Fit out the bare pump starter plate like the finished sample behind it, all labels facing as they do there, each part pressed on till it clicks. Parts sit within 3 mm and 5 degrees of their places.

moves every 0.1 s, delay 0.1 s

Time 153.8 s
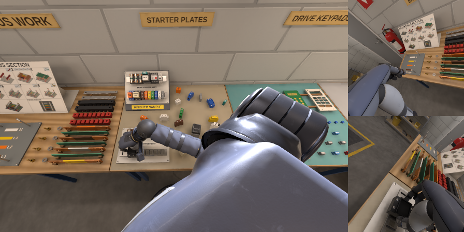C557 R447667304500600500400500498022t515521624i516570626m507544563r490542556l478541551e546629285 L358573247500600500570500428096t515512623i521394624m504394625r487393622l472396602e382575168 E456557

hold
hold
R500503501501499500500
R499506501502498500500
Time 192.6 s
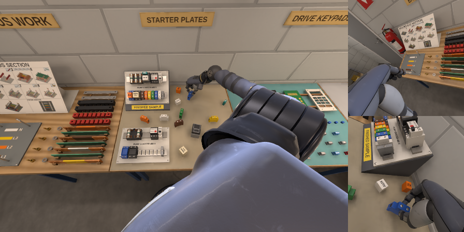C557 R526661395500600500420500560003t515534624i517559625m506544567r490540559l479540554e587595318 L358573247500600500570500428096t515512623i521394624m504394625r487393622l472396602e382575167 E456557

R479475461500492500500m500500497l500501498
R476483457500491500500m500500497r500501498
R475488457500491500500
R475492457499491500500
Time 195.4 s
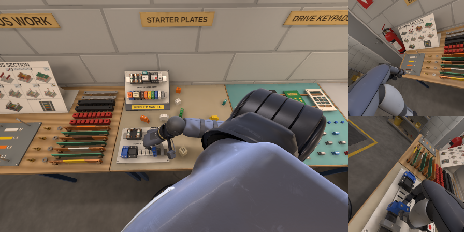C557 R475662304500600500400500498003t516534624i517559626m507545562r490543556l478542551e579614300 L358573247500600500570500428096t515512623i521394624m504394625r487393622l472396602e382575168 E456557

R500508501
R500508500
R500508500
R500508500t504517494
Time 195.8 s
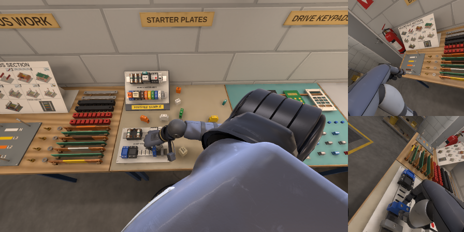C557 R475665305498600501400498502003t516534624i517559626m507545562r490543556l478542551e579614298 L358573247500600500570500428096t515512623i521394624m504394625r487393622l472396602e382575168 E456557

R500505500
hold
hold
hold
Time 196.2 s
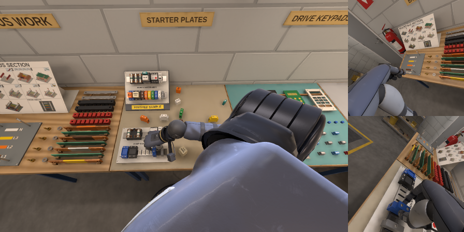C557 R475666305497600501400497502003t517534624i517559625m507545562r490543556l478542551e579614298 L358573247500600500570500428096t515512623i521394624m504394625r487393622l472396602e382576168 E456557

R501506500t503520493i502479492m500500501
R502509500t504530487i504470485r500500501l500499501
R502512500t505532486i506469484
R502514501t506532485
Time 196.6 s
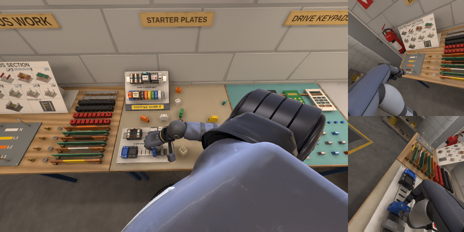C557 R475667305497600501400497502003t516534624i516559625m507545563r490543556l478542551e579614297 L358573247500600500570500428096t515512623i521394624m504394625r487393622l472396602e382576168 E456557

R502514501t503532485i506469483r500500499l501500500
R502514501
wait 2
R502507501t502517494i503483494
R501501501t500501500i500500501
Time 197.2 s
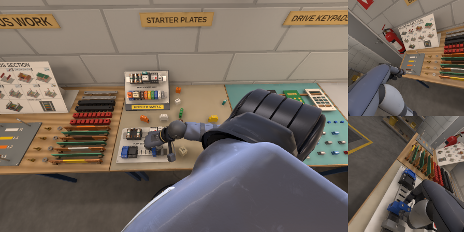C557 R474667305496600502400496502002t515534624i516558625m507545563r490543556l478541551e579614298 L358573247500600500570500428096t515512623i521394624m504394625r487393622l472396602e382576168 E456557

R500500501500500499500t500498500i500501500
R500498501t500497500i500502499
R500491501
R501482503t500501500i500499500
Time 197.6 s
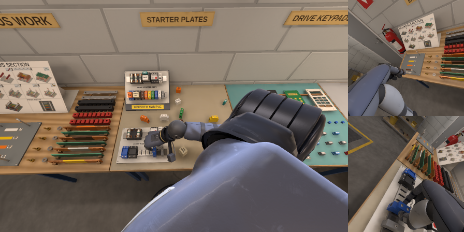C557 R475666305498600501400498502006t516532624i516561625m507545563r490543556l478541551e580614297 L358573247500600500570500428096t515512623i521394624m504394625r487393622l472396602e382575168 E456557

R503471511t500493500i499508500m500500502r500499502l500499502e502493512
R504464523t500484500i499517500m500501504r500497503l501497503e503488521
R507471537t499478500i499522500m500500505r500498506l501498505e504482529
R510484547499500499500i500516500m500500506r500499504l500499503e505478531
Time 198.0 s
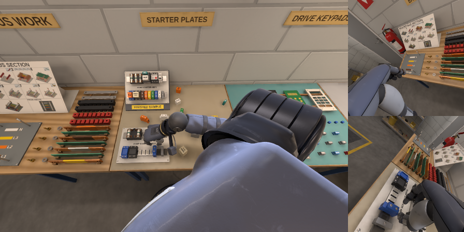C557 R476655310497600502400497502017t515525624i515569625m507545565r490542558l478540553e580611303 L358573247500600500570500428096t515512623i521394624m504394625r487393622l472396602e382575168 E456557

R511497553t500491500m500499505l500500502
R510505553499500499500i500503500m500499505r500500502l500500502
R511510552r500500502
R510512551r500500502l501500502
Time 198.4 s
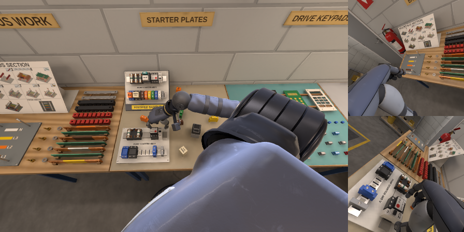C557 R480652330499600500400499502041t515509624i515585625m507544572r490541562l478539556e582603314 L358573247500600500570500428096t515512623i521394624m504394625r487393622l472396602e382575168 E456557

R510515548500501499500r500500502l501500502
R508516542m500500501r500500502
R506516531r500500502
R504515518
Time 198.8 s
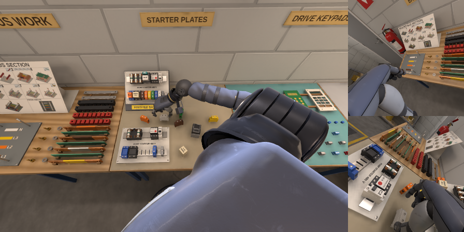C557 R484658351500600500400500502041t515509624i515585625m507544574r490541565l479539559e580600320 L358573247500600500570500428096t515512623i521394624m504394625r487393622l472396602e382575168 E456557

R502510507
hold
hold
hold
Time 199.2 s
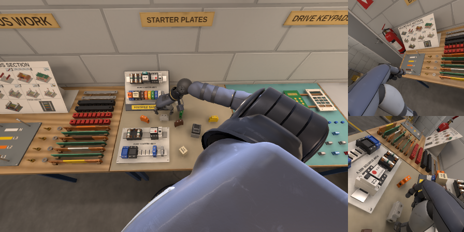C557 R485662356500600500400500502041t515509624i515585625m507544574r490541566l479539559e578601321 L358573247500600500570500428096t515512623i521394624m504394625r487393622l472396602e382575168 E456557

R500509500
R500518500
R501521500
R500517500t500505500i500495500
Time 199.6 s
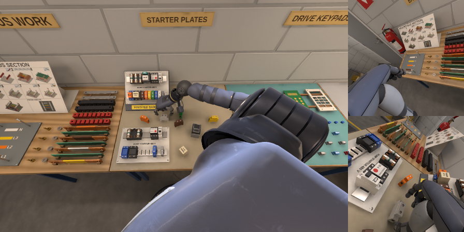C557 R485666356500600500400500502041t515509624i515585625m507544574r490541566l479539559e577602320 L358573247500600500570500428096t515512623i521394624m504394625r487393622l472396602e382575168 E456557

R500513499t500506500
R500509500i500495500
R500506500t500504500i500495500
Rt500503500i500495500
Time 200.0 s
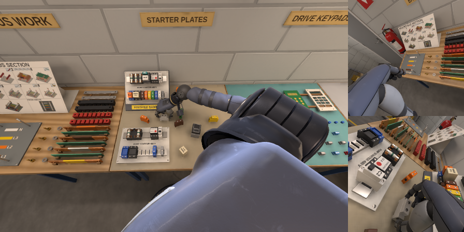C557 R485672356500600500400500502034t515514624i515581625m507544574r490541566l479539559e575604319 L358573247500600500570500428096t515512623i521394624m504394625r487393622l472396602e382575168 E456557

Rt500503500i500501500
Ri500496500
R501501500t500510499i501489499m500500497r500500498l500501498
Rt501515498i502482497r500500497l501500497
Rt501516497i502483497m500500497l501500497
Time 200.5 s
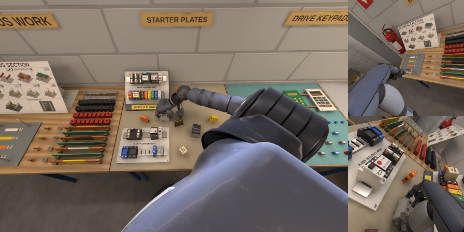C557 R485672356500600500400500502031t515515624i515578625m507544573r490541565l479539558e575605319 L358573247500600500570500428096t515512623i521394624m504394625r487393622l472396602e382575168 E456557

Rt501518497i502482497m500500497r500500497l501501497
R500497500m500500497r500500497l501500498
R500492499500499500500m500500497l500500498
R500481496500496500500m500500497r500500497l500500498
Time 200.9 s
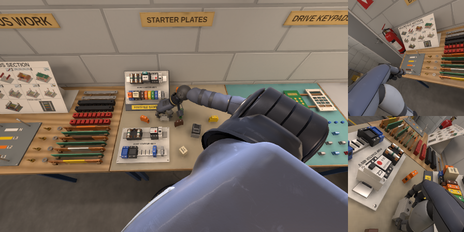C557 R485672356500600500400500502030t515516624i515577625m507544569r490540561l479539555e575604319 L358573247500600500570500428096t515512623i521394624m504394625r487393622l472396602e382575168 E456557

R499467490500490500500
R498462484500486500500m500500497r500501497l500501498
R498469481500483500500
R498478479500482500500t502518497m500500497
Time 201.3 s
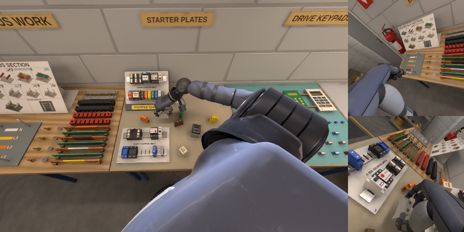C557 R485659351500600500401500487030t515516624i515577625m507544566r490541558l479540552e578599322 L358573247500600500570500428096t515512623i521394624m504394625r487393622l472396602e382575168 E456557

R498484480500481500500m500501498r500501499l500501499
R498487480499481500500
R498489480499481500500
R498491480499482500500m500500499r499501499l500501499
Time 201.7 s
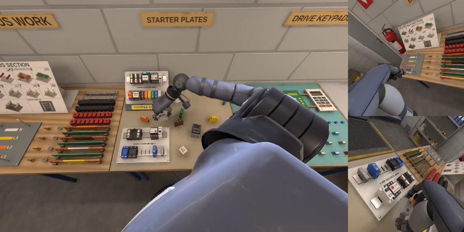C557 R484652342500600500408500460031t515516624i515577625m507545563r490542557l478541551e578596325 L358573247500600500570500428096t515512623i521394624m504394625r487393622l472396602e382575168 E456557

R498492480500482500500
R498493479500481500500
R498494480500481500500
R498495480499482500500
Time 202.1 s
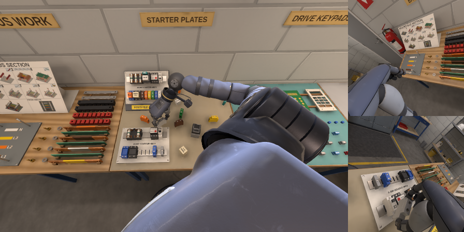C557 R483649333500600501423500437030t515516624i515577625m507545562r490543556l478542551e575596327 L358573247500600500570500428096t515512623i521394624m504394625r487393622l472396602e382575168 E456557

R498495480499482500500
R498495479500482500500
R498495479500482499500
R498495480500482499500
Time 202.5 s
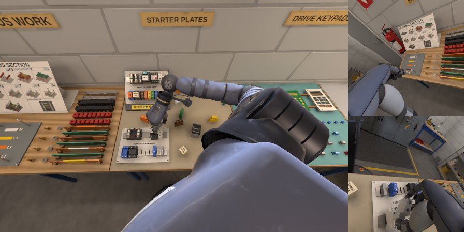C557 R482647325500600500442500418030t515516624i515577625m507545562r490543556l478542551e571598329 L358573247500600500570500428096t515512623i521394624m504394625r487393622l472396602e382575168 E456557

R497496480500481500500
R498498480500481500500
R498500480499482500500
R498502480499482500500
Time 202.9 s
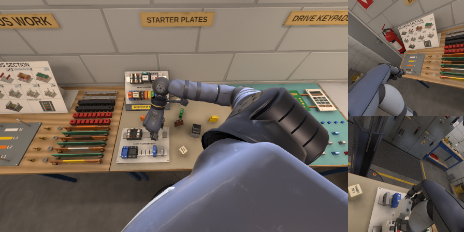C557 R482646316500600501467501406030t515516624i515577625m507545562r490543556l478542551e564600330 L358573247500600500570500428096t515512623i521394624m504394625r487393622l472396602e382575168 E456557

R498504479500482500500
R498509480500482500500
R499516482500483499500
R499520486500487500500
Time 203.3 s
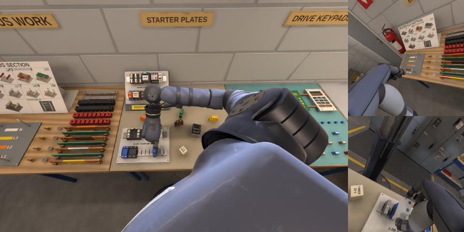C557 R481649308500600500493500400030t515516624i515577625m507545562r490543556l478542551e557603330 L358573247500600500570500428096t515512623i521394624m504394625r487393622l472396602e382575168 E456557

R499521492500493500500
R500517496499497500500
hold
R501502500500500500500
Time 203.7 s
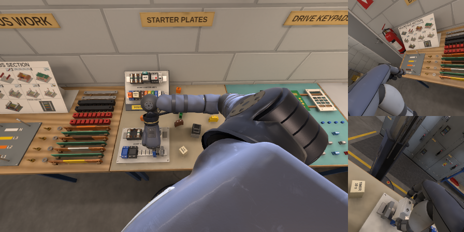C557 R480657304500600500503500400030t515516624i515577625m507545562r490543556l478542551e554607328 L358573247500600500570500428096t515512623i521394624m504394625r487393622l472396602e382575168 E456557

hold
hold
R498509500501501500500
R497520499501501499500
R498525499
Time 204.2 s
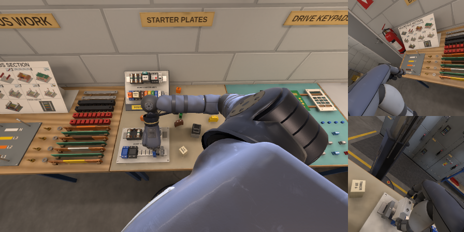C557 R480658305500600500502500400030t515516624i515577625m507545562r490543556l478542551e553607328 L358573247500600500570500428096t515512623i521394624m504394625r487393622l472396602e382575168 E456557

R500523500
R500518500501500500500
R501512500
R500508500
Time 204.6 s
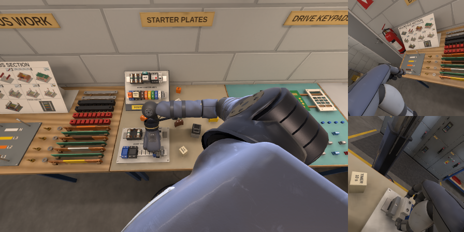C557 R480668304502600501502501400030t515516624i515577625m507545562r490543556l478542551e552610325 L358573247500600500570500428096t515512623i521394624m504394625r487393622l472396602e382575168 E456557

R500507500
R500505500
hold
hold
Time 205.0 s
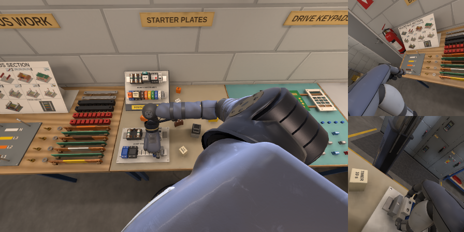C557 R480670305501600501502501400030t516516624i515577625m507545562r490543556l478542551e551610325 L358573247500600500570500428096t515512623i521394624m504394625r487393622l472396602e382576168 E456557

R501506500t502522496i502479496m500500501
R501509500t503533491i503469491l500500501
R502512500t503535490i504467490
R502514500i504466490
R502514501t502535490l501500500
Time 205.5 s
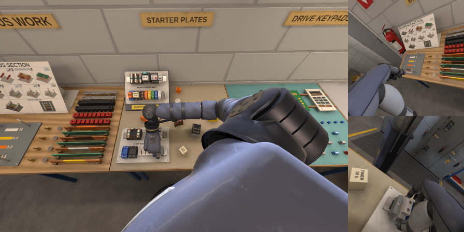C557 R480671305501600501502501400030t516516624i515576625m507545563r490543556l478542551e551610325 L358573247500600500570500428096t515512623i521394624m504394625r487393622l472396602e382576168 E456557

hold
hold
hold
R501506501t501518497i502482497
R500500501t500499500i500499500
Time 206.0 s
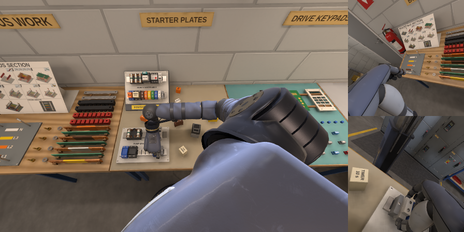C557 R479671305501600502502502400030t515516624i514576625m507545563r490543556l478542551e551610325 L358573247500600500570500428096t515512623i521394624m504394625r487393622l472396602e382576168 E456557

R499499501t500499500i500501500
R499498501t500498500i500502500
R500492500t500497500i500503500
R502484501t500499500i500499500
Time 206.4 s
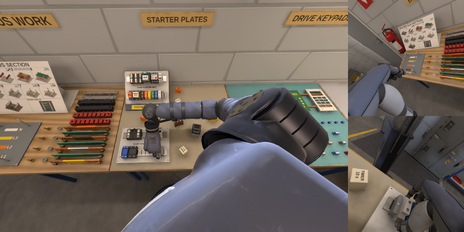C557 R480670304501600501502501400034t515514624i514579625m507545563r490543556l478542551e552610325 L358573247500600500570500428096t515512623i521394624m504394625r487393622l472396602e382575168 E456557

R508472505500501500500t500494500i500506500m500499504r500498502l500499501
R516464510499502500500t500495500i501505500m500500506r500499504l501498505
R527467515499503500500t500496500m500500506l500499503
R536477520500504500500m500500506r500499506l501498505e538477505
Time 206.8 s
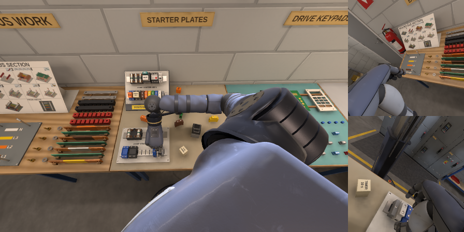C557 R484657307501600501500501400041t515508624i515584625m507544568r490541559l478541554e556606328 L358573247500600500570500428096t515512623i521394624m504394625r487393622l472396602e382575168 E456557

R541487523500505500500m500499505l500499504
R543494524499506500500r500499505
R543500524499506500500r500500502
R543503525500505500500r500500502l501500501
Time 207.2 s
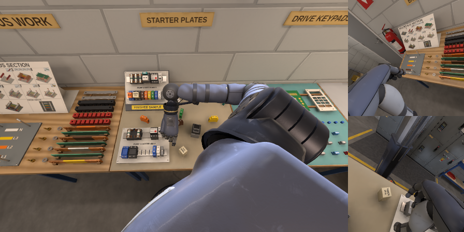C557 R501653317501600500492500400042t515508624i515585625m507543573r490540565l478539558e573595330 L358573247500600500570500428096t515512623i521394624m504394625r487393622l472396602e382576168 E456557

R543504525500505500500
R542505524500505500500l501500501
R540506523500505500500
R536507520500504500500
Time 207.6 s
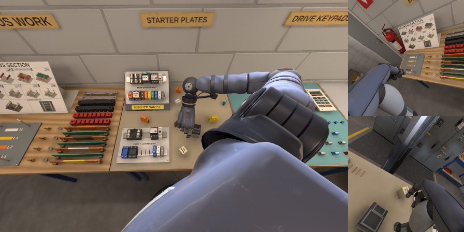C557 R520655327500600500485500401042t515508624i515585625m507543574r490540566l479539559e587580329 L358573247500600500570500428096t515512623i521394624m504394625r487393622l472396602e382576168 E456557

R527508515500503500500
R518509510500502500500
R509506505
hold
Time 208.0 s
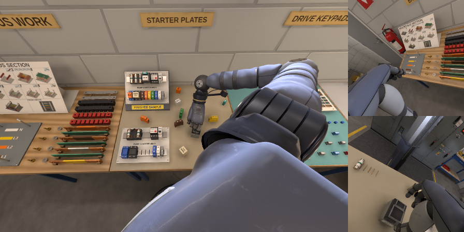C557 R530658333500600500480500402042t515508624i515585625m507543574r490540566l479539559e592571329 L358573247500600500570500428096t515512623i521394624m504394625r487393622l472396602e382576168 E456557

R500500500
hold
R500501500
R499507500
R499514500500501500500
R499516500
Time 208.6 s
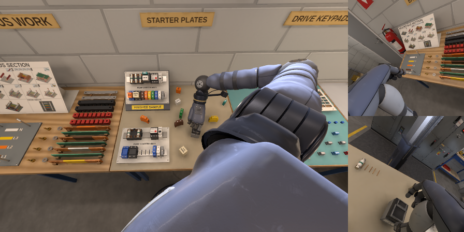C557 R530659333500600500481500402042t515508624i515585625m507543574r490540566l479539559e592572329 L358573247500600500570500428096t515512623i521394624m504394625r487393622l472396602e382576168 E456557

R500513500t500505501i500495501
R500510500t500506501i500494501
R500508500i500494500
R500505500t500503500i500495500
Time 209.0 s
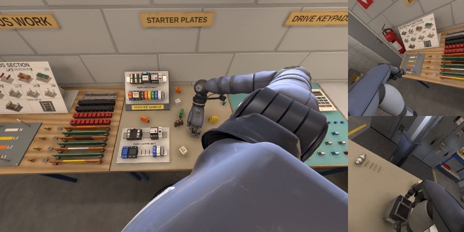C557 R530665333500600500480500402036t515511625i515581626m507543574r490540566l479539559e590577328 L358573247500600500570500428096t515512623i521394624m504394625r487393622l472396602e382576168 E456557

R500503500t500502500i500501500
Rt500502500i500501500
Rt500504500
Rt500504500
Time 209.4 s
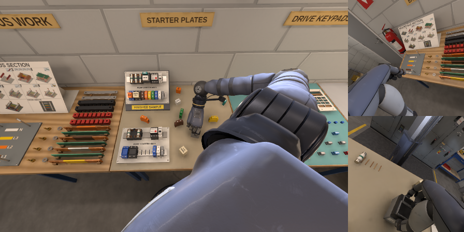C557 R530666333500600500480500402033t515514625i515580626m507543574r490540566l479539559e590578327 L358573247500600500570500428096t515512623i521394624m504394625r487393622l472396602e382576168 E456557

Rt500501500i500499500
R500499499t500507499i500492499m500500499r500500499l500500499
R500494499t500513498i501485498m500500497r500500497l500500497
R499488499500502500500t501518497i502483498
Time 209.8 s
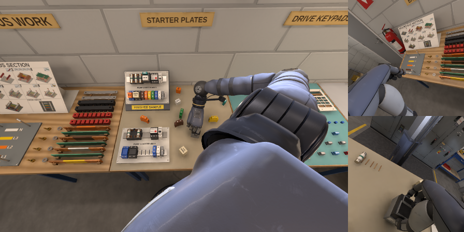C557 R530666333500600500480500402031t515516625i515579625m507543573r490540566l479539559e590578327 L358573247500600500570500428096t515512623i521394624m504394625r487393622l472396602e382576168 E456557

R493478500500508500500m500500497r500500497
R488471499500514500500t501519496i501482497m500500497r500500497l501501498
R485473499500518500500i501482497m500500497l501501498
R485480498500519500500m500500497r500500497l501501498
